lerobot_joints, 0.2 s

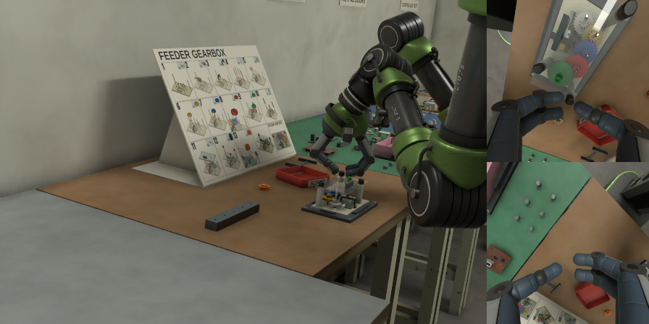R joints 3 -5 141 -26 -102 -152, 403 -288 118, 0 0 -100, -71 71 0, 15, tips 0 -16 130, 12 15 131, -12 15 130. L joints -49 1 121 -31 -100 -118, 375 -60 51, -1 -17 -99, 93 36 -7, 12, tips 0 16 129, 12 -14 131, -12 -13 130. Torso joints 538. Base. Camera -87 1169 391, 48 -84 -25, -86 -51 9
{"right_j1.pos": 3.3, "right_j2.pos": -4.9, "right_j3.pos": 140.5, "right_j4.pos": -26.1, "right_j5.pos": -102.1, "right_j6.pos": -151.8, "right_grip.pos": 12, "right_thumb_x.pos": 0.0, "right_thumb_y.pos": -16.4, "right_thumb_z.pos": 129.8, "right_index_x.pos": 11.5, "right_index_y.pos": 15.4, "right_index_z.pos": 131.0, "right_middle_x.pos": -11.5, "right_middle_y.pos": 15.3, "right_middle_z.pos": 130.4, "left_j1.pos": -49.3, "left_j2.pos": 1.1, "left_j3.pos": 121.3, "left_j4.pos": -31.4, "left_j5.pos": -99.8, "left_j6.pos": -118.0, "left_grip.pos": 10, "left_thumb_x.pos": 0.0, "left_thumb_y.pos": 16.5, "left_thumb_z.pos": 128.8, "left_index_x.pos": 11.5, "left_index_y.pos": -13.6, "left_index_z.pos": 130.9, "left_middle_x.pos": -11.5, "left_middle_y.pos": -12.6, "left_middle_z.pos": 130.1, "t1.pos": 537.7, "forward.pos": 0.0, "left.pos": 0.0, "turn_left.pos": 0.0}

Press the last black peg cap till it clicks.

{"right_j1.pos": 3.3, "right_j2.pos": -4.9, "right_j3.pos": 140.6, "right_j4.pos": -26.1, "right_j5.pos": -102.0, "right_j6.pos": -151.8, "right_grip.pos": 12, "right_thumb_x.pos": 0.0, "right_thumb_y.pos": -16.5, "right_thumb_z.pos": 130.2, "right_index_x.pos": 11.5, "right_index_y.pos": 15.2, "right_index_z.pos": 131.2, "right_middle_x.pos": -11.5, "right_middle_y.pos": 15.2, "right_middle_z.pos": 130.3, "left_j1.pos": -49.3, "left_j2.pos": 1.2, "left_j3.pos": 121.3, "left_j4.pos": -31.4, "left_j5.pos": -99.8, "left_j6.pos": -118.1, "left_grip.pos": 11, "left_thumb_x.pos": 0.0, "left_thumb_y.pos": 17.1, "left_thumb_z.pos": 128.8, "left_index_x.pos": 11.5, "left_index_y.pos": -15.2, "left_index_z.pos": 130.8, "left_middle_x.pos": -11.5, "left_middle_y.pos": -14.6, "left_middle_z.pos": 130.1, "t1.pos": 537.7, "forward.pos": 0.1, "left.pos": -0.1, "turn_left.pos": 0.0}
